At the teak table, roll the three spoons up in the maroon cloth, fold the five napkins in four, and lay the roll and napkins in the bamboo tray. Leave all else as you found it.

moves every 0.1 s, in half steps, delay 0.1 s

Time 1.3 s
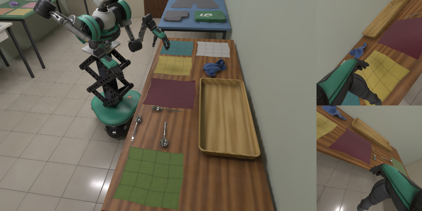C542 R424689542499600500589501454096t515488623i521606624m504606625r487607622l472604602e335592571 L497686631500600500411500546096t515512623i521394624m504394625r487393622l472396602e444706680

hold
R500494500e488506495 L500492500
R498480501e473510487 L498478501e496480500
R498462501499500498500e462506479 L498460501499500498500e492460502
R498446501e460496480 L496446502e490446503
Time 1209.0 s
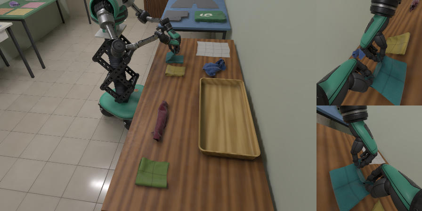C542 R526705642514599507585484550000t515542623i520555625m504555625r487549622l473552609e428663582 L529705663510599489432515571000t515456622i520445626m504447624r487451622l472448609e461672757

R527526495 L528526497501500502500
R525528496 L528528497
R525530496500500500500 L526528498
R523528497 L521528498
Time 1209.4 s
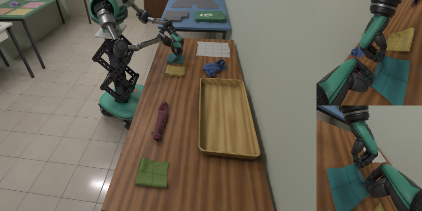C542 R531710641513599507586485550000t515542623i520555625m504555625r487549622l473552609e431665585 L534710662509599489432514572000t515456622i520445626m504447624r487451622l472448609e463672754

R521526496498500501500 L520526499
R515520499 L514520497
R511514499 L511514499
R506508499 L506508499
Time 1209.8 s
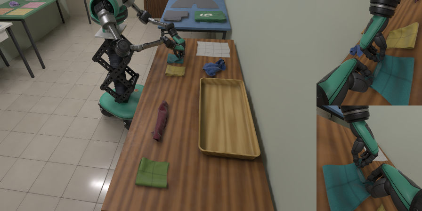C542 R535715641512599506586486550000t515542623i520555625m504555625r487549622l473552609e434666588 L538715662509599489432514571000t515456622i520445626m504447624r487451622l472448609e464672751

hold
hold
L498500501
hold
hold
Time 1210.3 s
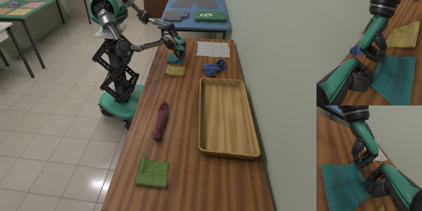C542 R536716641513599506586486550000t515542623i520555625m504555625r487549622l473552609e435666589 L539716662510599489432514571000t515456622i520445626m504447624r487451622l472448609e464671750

hold
R500502500 L501504502
R502508499 L503508501
R503512501 L504512500
R504516500 L506514499
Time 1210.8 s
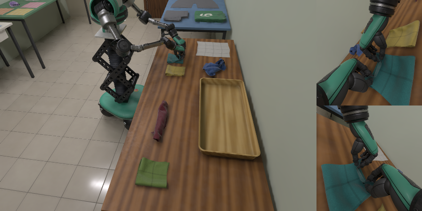C542 R536716641513599506586486550000t515542623i520555625m504555625r487549622l473552609e435666589 L539717662510599489431514571000t515456622i520445626m504447624r487451622l472448609e464672750

R504514500 L506514499
R504510500i500487495 L504510500
R504504500t501512495i500490496m500497498r500502500l500501500 L504504500503500501500t502489496i500511496m501502499r500498500l500499500
R506500499501500502500t500501500i501498499m500501500r500507500l500505500 L507502501t501500500i500503498m500498500r500493500l499494500
